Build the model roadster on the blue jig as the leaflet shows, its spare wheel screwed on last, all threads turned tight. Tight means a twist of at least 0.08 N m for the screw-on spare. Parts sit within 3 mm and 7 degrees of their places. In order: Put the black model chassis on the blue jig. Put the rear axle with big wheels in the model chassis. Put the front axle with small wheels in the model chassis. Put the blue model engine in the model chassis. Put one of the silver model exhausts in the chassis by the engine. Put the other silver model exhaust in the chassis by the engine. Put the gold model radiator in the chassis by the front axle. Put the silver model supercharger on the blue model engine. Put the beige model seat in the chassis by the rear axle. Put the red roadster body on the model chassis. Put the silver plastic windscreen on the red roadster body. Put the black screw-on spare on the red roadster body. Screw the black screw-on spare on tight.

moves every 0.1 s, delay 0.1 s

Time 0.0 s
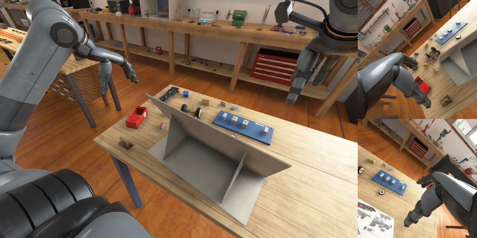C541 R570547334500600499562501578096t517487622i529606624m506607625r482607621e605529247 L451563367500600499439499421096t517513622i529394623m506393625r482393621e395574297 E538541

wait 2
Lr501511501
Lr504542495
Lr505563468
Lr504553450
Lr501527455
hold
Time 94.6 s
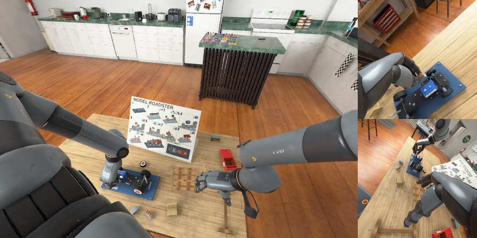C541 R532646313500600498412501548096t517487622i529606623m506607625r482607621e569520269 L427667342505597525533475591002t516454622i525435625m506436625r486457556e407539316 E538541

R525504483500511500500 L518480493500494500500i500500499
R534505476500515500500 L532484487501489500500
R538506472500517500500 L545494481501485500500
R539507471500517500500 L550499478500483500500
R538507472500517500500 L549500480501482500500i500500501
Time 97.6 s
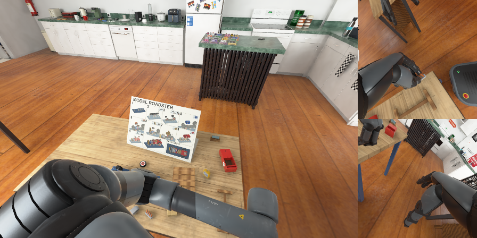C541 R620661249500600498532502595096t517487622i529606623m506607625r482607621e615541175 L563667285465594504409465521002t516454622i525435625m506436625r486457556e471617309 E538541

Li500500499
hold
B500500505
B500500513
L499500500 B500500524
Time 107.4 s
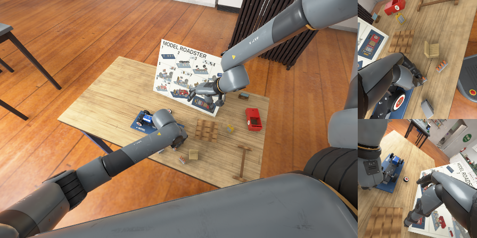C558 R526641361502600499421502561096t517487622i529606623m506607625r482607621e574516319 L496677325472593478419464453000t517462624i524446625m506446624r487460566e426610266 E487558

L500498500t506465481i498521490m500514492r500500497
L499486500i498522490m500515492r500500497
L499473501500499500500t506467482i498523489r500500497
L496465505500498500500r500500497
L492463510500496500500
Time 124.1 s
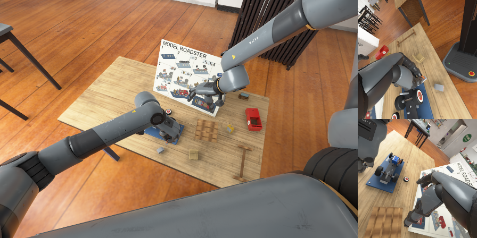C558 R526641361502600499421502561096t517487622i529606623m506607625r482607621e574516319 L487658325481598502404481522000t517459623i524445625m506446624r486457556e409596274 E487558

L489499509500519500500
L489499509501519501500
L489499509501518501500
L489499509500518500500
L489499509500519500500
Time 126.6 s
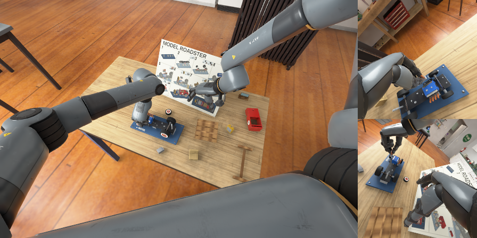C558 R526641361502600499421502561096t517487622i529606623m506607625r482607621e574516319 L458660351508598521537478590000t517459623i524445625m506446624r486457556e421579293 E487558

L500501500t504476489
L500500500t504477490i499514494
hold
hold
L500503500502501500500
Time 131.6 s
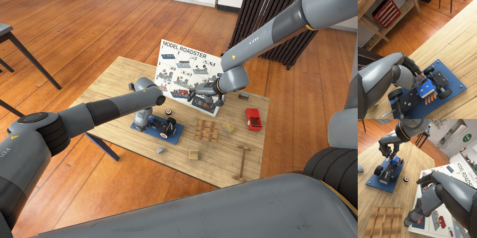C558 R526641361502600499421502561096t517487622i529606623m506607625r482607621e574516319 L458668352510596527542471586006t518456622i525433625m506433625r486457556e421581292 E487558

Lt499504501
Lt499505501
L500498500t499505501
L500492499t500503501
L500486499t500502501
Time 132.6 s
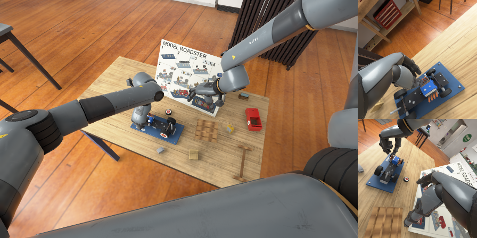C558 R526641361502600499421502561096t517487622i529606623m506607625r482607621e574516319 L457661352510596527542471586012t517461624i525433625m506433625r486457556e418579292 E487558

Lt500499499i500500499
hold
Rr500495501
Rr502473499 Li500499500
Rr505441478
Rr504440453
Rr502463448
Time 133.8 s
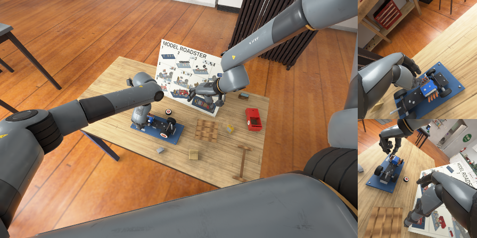C558 R526641361502600499421502561096t517487622i529606623m506607625r487540569e574516319 L457661352510596527542471586011t517459623i525432624m506432625r486457556e418579292 E487558

R524500474500508500500
R533500467500510500500
R538500464500511500500 L502499499
R540500466500510500500
R540500470500509500500e545512449
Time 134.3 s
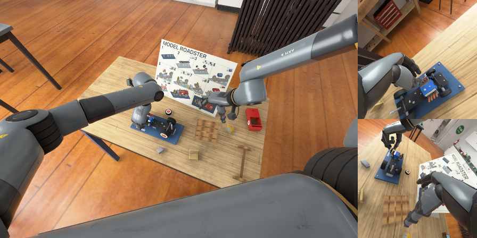C558 R540641347502600499431502572096t517487622i529606623m506607625r487540567e599520305 L457661352510596527542471586011t517459623i525432624m506432625r486457556e418579292 E487558

R537500475500507500500e541518444
R537501478499506500500e534520441
R533501483500505500500e523515450
R519501492
hold
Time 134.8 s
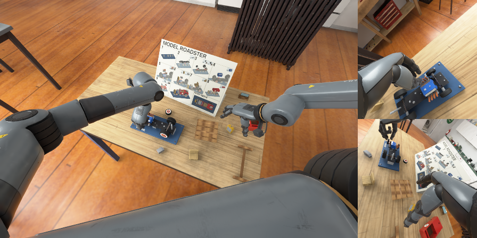C558 R560641333501600498441502581096t517487622i529606623m506607625r487540567e619528276 L457661352510596527542471586011t517459623i525432624m506432625r486457556e418579292 E487558

hold
hold
R500500500
hold
hold
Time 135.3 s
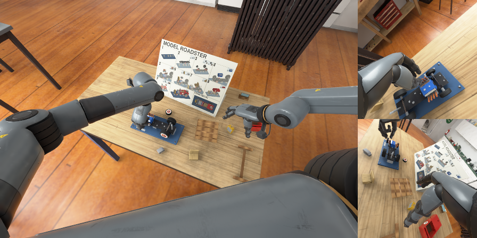C558 R561642333502600498441502581096t517487622i529606623m506607625r487540567e620529274 L458661352510596527542471586011t517459623i525432624m506432625r486457556e418579292 E487558

hold
R500500500
hold
hold
hold
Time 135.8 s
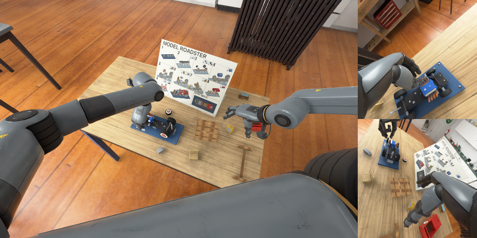C558 R562642333502600499441502581096t517487622i529606623m506607625r487540567e620529274 L458661352510596527542471586011t517459623i525432624m506432625r486457556e418579292 E487558

R501499498500501500500
R501499498
hold
hold
hold
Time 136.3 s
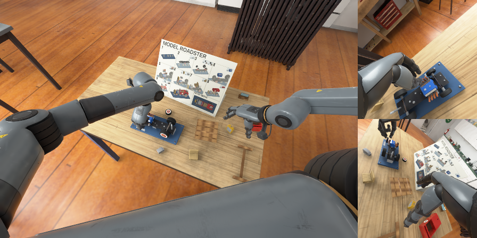C558 R562641332502600499442502582096t517487622i529606623m506607625r487540567e620529273 L458661352510596527542471586011t517459623i525432624m506432625r486457556e418579292 E487558

hold
hold
R499500501
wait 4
R499499500500501501500
R497498500499503502500
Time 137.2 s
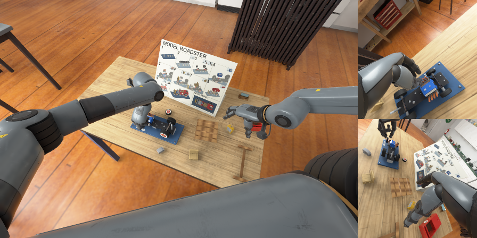C558 R562641332502600499442502582096t517487622i529606623m506607625r487540567e620529273 L458661352510596527542471586011t517459623i525432624m506432625r486457556e418579292 E487558

R494497500497505504500
R490495501496507506500
R488494501495509508500
R486493502494511510500
R484492503493513512500
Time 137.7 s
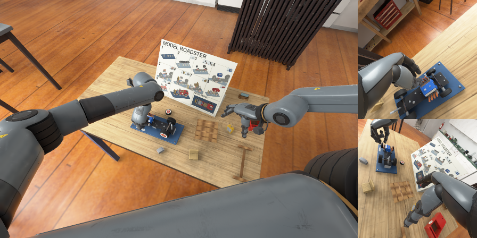C558 R557639333492599493451502587096t517487622i529606623m506607625r487540567e620529274 L458661352510596527542471586011t517459623i525432624m506432625r486457556e418579292 E487558

R482490504492515514500
R480489505491517515500
R479488507489518516500e500502505
R478486509488520518500e501504504
R479485511487523520500e501505504
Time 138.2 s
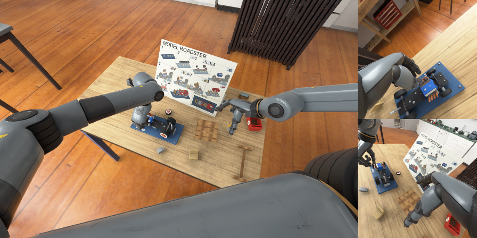C558 R546633335463591483478509597096t517487622i529606623m506607625r487540567e619528277 L458661352510596527542471586011t517459623i525432624m506432625r486457556e418579292 E487558

R479485513485525521500e500504506
R480485514484526521500e500506507
R482485518483528522500e500507506
R485487520480530523500e500507507
R487488521479531524500e500509507
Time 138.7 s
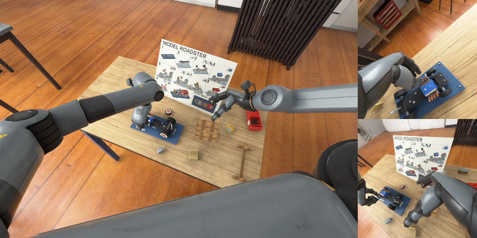C558 R534624343424564488517537591096t517487622i529606623m506607625r487540567e619532280 L458661352510596527542471586011t517459623i525432624m506432625r486457556e418579292 E487558

R491492523478533525500e501512506
R497498524476536525500e501515505
R502504523475537525500
R507509521474538525500
R511514518473539524500e502519501
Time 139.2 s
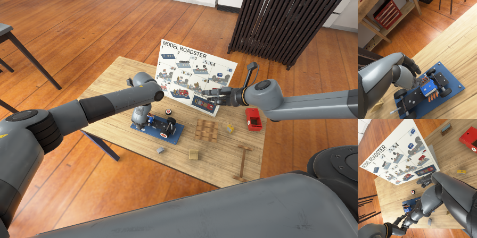C558 R530620357407525526534583544096t517487622i529606623m506607625r487540567e619539284 L458661352510596527542471586011t517459623i525432624m506432625r486457556e418579292 E487558

R515520513472539523500e503523497
R520526506471540523500e504523494
R524529501470540523500e504521493
R526532495470540522500e504520489
R526533488469540521500e504520487
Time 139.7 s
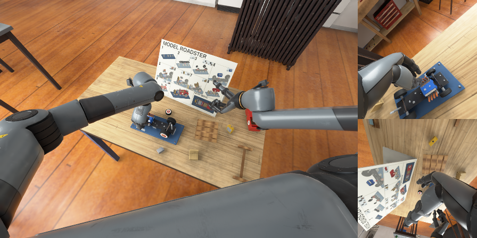C558 R539630365434517574504598482096t517487622i529606623m506607625r487540567e621550282 L458661352510596527542471586011t517459623i525432624m506432625r486457556e418579292 E487558

R526532483470539520500e504517485
R526530479471538519500e504515483
R525526476472538518500e505512480
R524522473473536517500e504510480
R522519472474534516500e504507480
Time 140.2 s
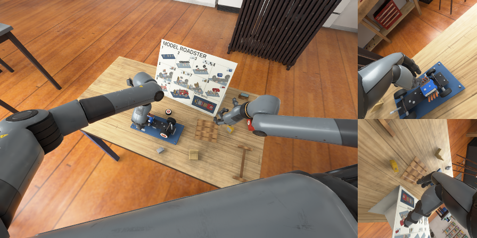C558 R556650355491554584436561453096t517487622i529606623m506607625r487540567e623559272 L458661352510596527542471586011t517459623i525432624m506432625r486457556e418579292 E487558

R520515472475533515500e504505479
R517511472477532514500e503503480
R515508473479530513500e503501480
R513506475480528512500e502502482
R512504476481525511500e502499483
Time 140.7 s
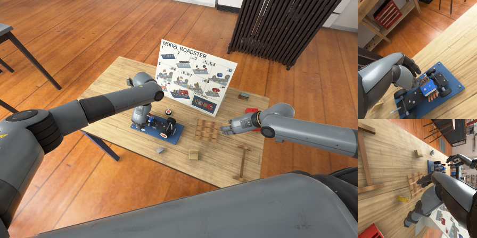C558 R567659340512585552405525482096t517487622i529606623m506607625r487540567e625561261 L458661352510596527542471586011t517459623i525432624m506432625r486457556e418579292 E487558

R510501478483523510500e502496484
R508499480485521509500e501498485
R507498483487518507500e501498486
R506498486489515506500e501496489
R505497488491513506500e500497492
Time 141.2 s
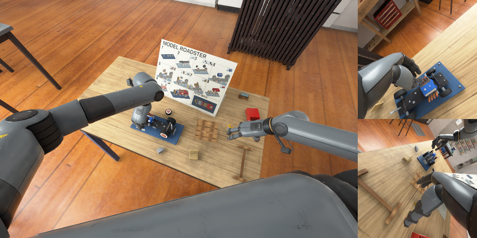C558 R572660327509598516403506522096t517487622i529606623m506607625r487540567e626559252 L458661352510596527542471586011t517459623i525432624m506432625r486457556e418579292 E487558

R504497490492511505500e500498492
R503498493494508503500
R502498496496505502500
R501499497498503501500
hold
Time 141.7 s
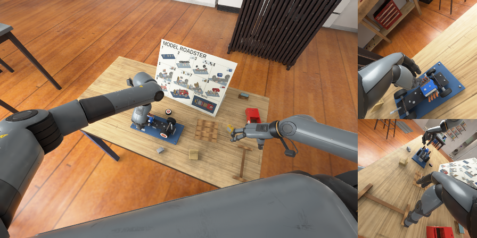C558 R575659321502600499409502542096t517487622i529606623m506607625r487540567e626558248 L458661352510596527542471586011t517459623i525432624m506432625r486457556e418579292 E487558

hold
hold
R498500507499493500500t500505502i499495501m500494500 L489496495499493501500
R497500515499485501500t500511502i499489501m500489500 L479492490497486501500
R495499519500482501500t500511502i499489501m500488500 L474492489496482501500
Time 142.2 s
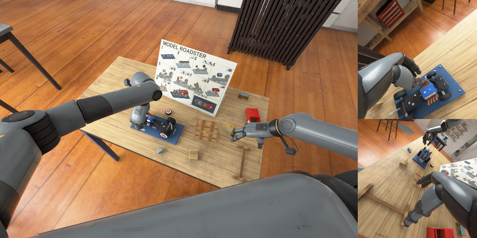C558 R574659323501600498407502536096t517489623i529603624m506604625r487540567e626559250 L454660350507596527536473589011t517459623i525432624m506432625r486457556e416579292 E487558

R495499518500482500500t500510500i499488500m500488500 L474492489496482501500
R496499518500482500500t500510500i499488500m500488500 L474491488496482500500
R496499517500482501500t500510500i499489500m500488500 L474491487495481500500
R496499517500482501500t500512500i499489500m500488500 L474491487495481500500
R497500518500482500500t500511500i499490500m500489500 L474492488496482500500
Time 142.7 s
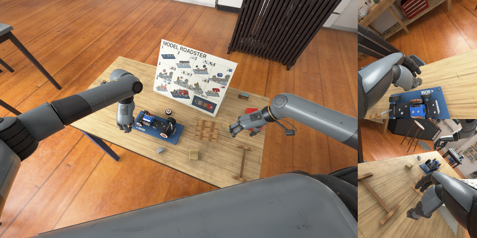C558 R572658331501600498400501505065t517505624i527585625m506587625r487540567e623570261 L441655344498598521506480598011t517459623i525432624m506432625r486457556e406578286 E487558

R496500518500482500500t500510500i500495500m500495500 L473491489496482499500e481493488
R495500518500482500500t500502500i500496500m500496500 L473491489496482499500
R496500518500482500500t500502500 L473491489496482499500
R497499517500482500500 L474491488496482498500
R496500517500482500500t500510499i500494499m500495499r500500498 L474491488496482498500
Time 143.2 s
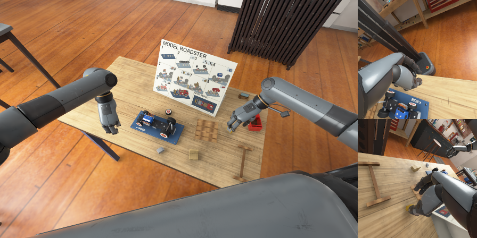C558 R570659342500600499406500467044t517515624i526576625m506576625r487540567e617579275 L425650337494599511469488594011t517459623i525432624m506432625r486457556e396575278 E487558

R496502517500483500500t500501500i500499500m500499500r500501500 L474492488496482498500
R496509513500486500500t500501500i500501500m500501500r500500501 L473492488496482498500
R498516509500490500500r500500501 L473491488497482497500
R499512504500495500500 L473491487497482497500
R500504501 L474491488497482497500
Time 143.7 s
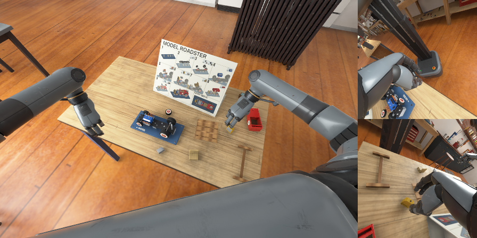C558 R568663349500600498418499443040t517519624i526575625m506576624r487540567e608585287 L411645329496600503438495578011t517459623i525432625m506432625r486457556e387572268 E487558

L475492488498483497500e487490483
L477492489498485498500
L486495494499491499500
L496499499500497499500
hold
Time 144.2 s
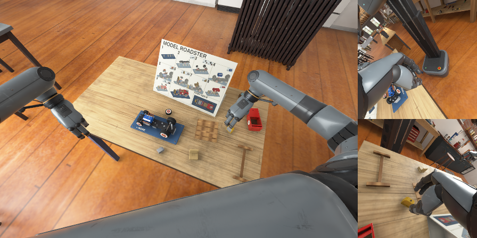C558 R568663350500600499418500443041t517518624i526575625m506576624r487540567e607585288 L400641325500600499420500560011t517459623i525432625m506432625r486457556e381567260 E487558

hold
hold
hold
R499512499t500504500i500497500m500497500
R498525499500500501500t500506500i500495500m500495500
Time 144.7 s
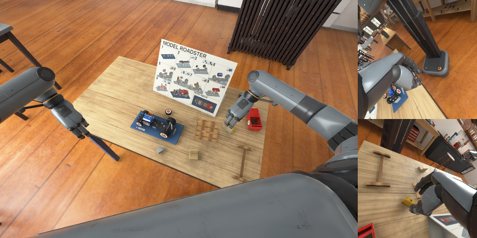C558 R568664350500600499418500443041t517519624i526575625m506576624r487540567e607585288 L400642325500600499420501560011t517459623i525432625m506432625r486457556e381568260 E487558

R498527500500500502500
R500522500t500505500i500495500m500495500
R500512500501500500500t500505500i500495500m500495500
Ri500495500m500495500
Rt500504500i500495500m500495500
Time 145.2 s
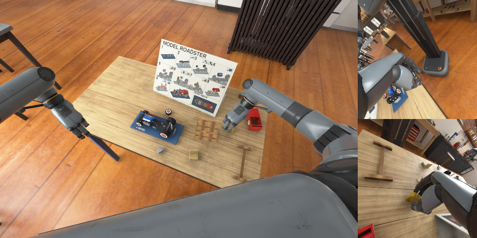C558 R567675349499600499418498443027t517526624i525569625m506569625r487540567e602590289 L400642325500600499420501560011t517459623i525432625m506432625r486457556e380568260 E487558

Rt500505500i500495500m500495500
Ri500495500m500495500
Rt500505500i499495500m500495500
Rt500505500i499495500m500495500
Rt500503500i499494500m500495500
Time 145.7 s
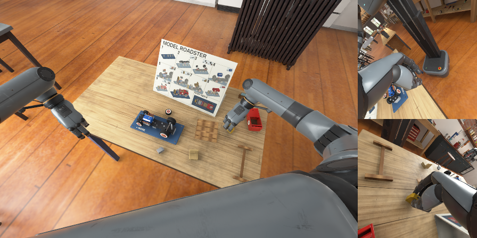C558 R567675349499600499418499443013t517532624i525561625m506562625r487540567e603590289 L400642325500600499420501560011t517459623i525432625m506432625r486457556e381568260 E487558

Rt500507498i500496499m500497499
Rt502522492i499490496m500491495r500500497
Rt504534484i499484493m500486492
Rt505536482i499482492m500484491r500500497
Rt505536482i498480491m500483491r500500497
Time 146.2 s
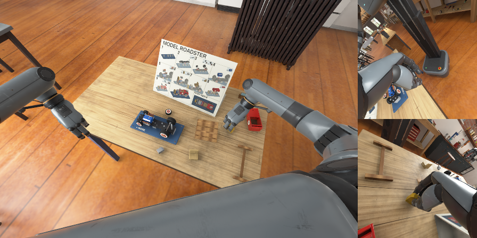C558 R568675349499600499418499443008t517535623i525559625m506559624r487540564e603590289 L400642325500600499420501560011t517459623i525432625m506432625r486457556e380568260 E487558

Rm500482491r500500497
R500497500r500500497
R499484500r500500497
R496471500500501500500
R487464501500503500500r500501497
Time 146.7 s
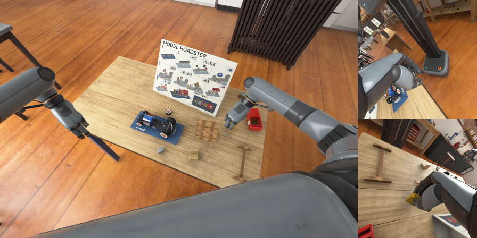C558 R567670349499600499418499443008t516535623i525559625m506559625r487540560e604589288 L400642325500600499420501560011t517459623i525432625m506432625r486457556e381568260 E487558

R477465502500505500500e508488500
R465474505500508500500e501495503
R455485506499511500500r500501499e494503506
R450493507499512501500e490508507
R449497507500512501500
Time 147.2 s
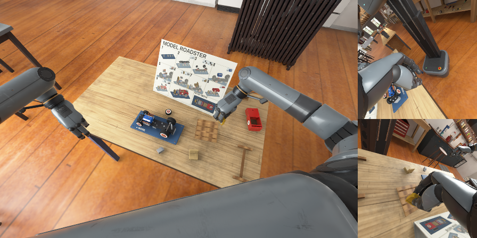C558 R549656352499600499410499456008t516535623i525559625m506559625r487542557e606586289 L400642325500600499420501560011t517459623i525432625m506432625r486457556e381568260 E487558

R449498507500512500500
R449499506500512500500
R449499506500513501500
R449498507501513501500
R449498507501512500500
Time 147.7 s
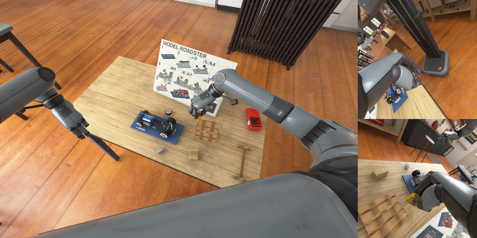C558 R521655355499600498402498478008t516535623i525559625m506559625r487542557e597592294 L400642325500600499420501560011t517459623i525432625m506432625r486457556e381568260 E487558

R449499507500512500500t507535482r500501499
R449499506500513500500
R449499506501513500500
R450499506501512500500
R450499507500512500500
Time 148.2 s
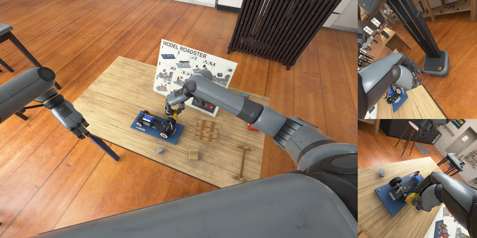C558 R495655359499600499400499499007t517535623i525559625m506559625r486543556e582598300 L400642325500600499420501560011t517459623i525432625m506432625r486457556e381568260 E487558

R449499507500512501500
R449499506501513501500
R449499506501513500500
R449499507500512500500
R450500507500512500500
